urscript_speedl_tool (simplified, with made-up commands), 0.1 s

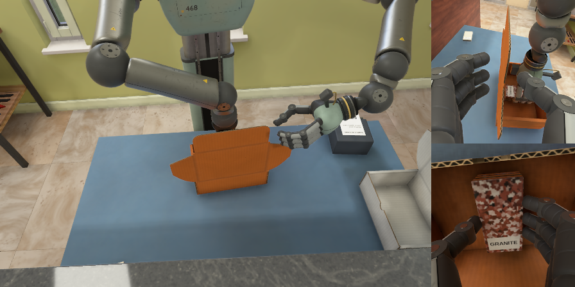R -4 813 594, 2 100 2, 99 -3 13, 49, tips 0 -36 144, 23 31 146, 0 31 146, -23 31 146. L 144 574 517, -94 31 -12, -15 -7 99, 34, tips 0 27 145, 23 -25 147, 0 -25 146, -23 -25 147. Base. Camera 858, -4 77 64, 100 6 0

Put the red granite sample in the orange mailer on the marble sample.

right: speedl(in_tool([0.000, 0.005, -0.003, 0.00, 0.00, 0.00]), a=5)
right: rq_move(155)
right: set_thumb([0.000, -0.035, 0.005])
right: set_index([0.000, 0.020, 0.005])
right: set_middle([0.000, 0.020, 0.005])
right: set_ring([0.000, 0.020, 0.005])
left: speedl(in_tool([0.000, 0.000, 0.000, 0.00, 0.00, 0.00]), a=5)
left: rq_move(186)
left: set_thumb([0.000, 0.000, 0.000])
left: set_index([0.000, 0.000, 0.000])
left: set_middle([0.000, 0.000, 0.000])
left: set_ring([0.000, 0.000, 0.000])
set_base([0.000, 0.000, 0.00])
